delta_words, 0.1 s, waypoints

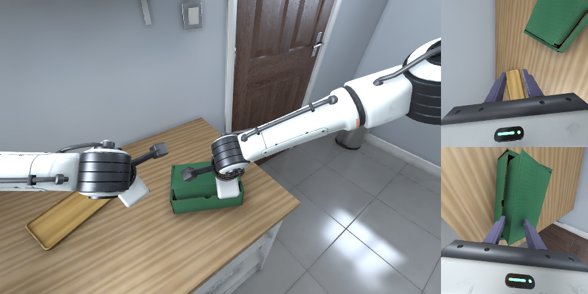R 0 476 377, -7 89 46, -13 -46 88, 52. L -245 394 337, -33 73 61, 60 66 -46, 46. Base. Camera 1360, 0 66 75, 100 0 0

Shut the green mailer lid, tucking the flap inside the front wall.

R away 1 tipaway 0 close 1 L left 11 up 7 away 4 tipnear 7 cw 4 tipleft 9 B500500500
